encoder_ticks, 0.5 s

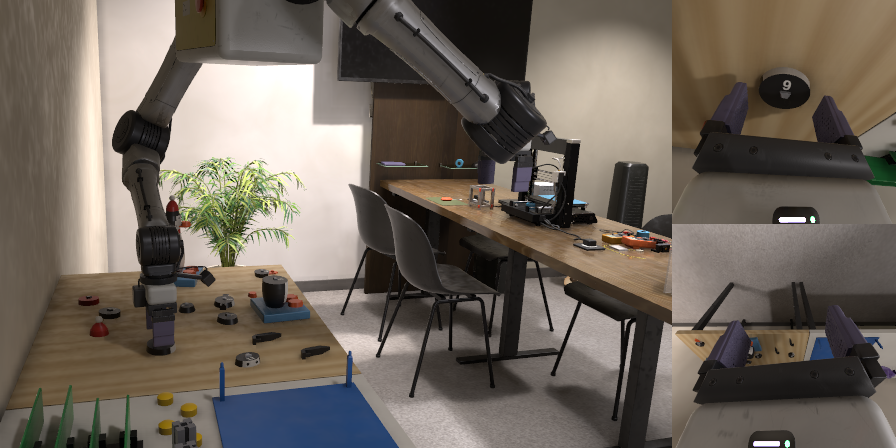R joints 46 20 -56 87 48 -100 51, 536 -103 1135, 0 0 -100, 0 -100 0, 94. L joints -28 22 -79 86 -26 -62 -91, -145 74 838, 0 0 -100, -6 -100 0, 81. Torso joints 653. Base. Camera -377 -1110 1323, 45 87 -22, 89 -45 4
2575,2279,1407,3039,2596,914,2625,94,1733,2299,1152,3025,1751,1347,1008,81,653,0,0,2048

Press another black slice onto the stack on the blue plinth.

2575,2279,1407,3039,2596,914,2625,94,1748,2275,1154,2957,1752,1390,1021,41,653,0,0,2048
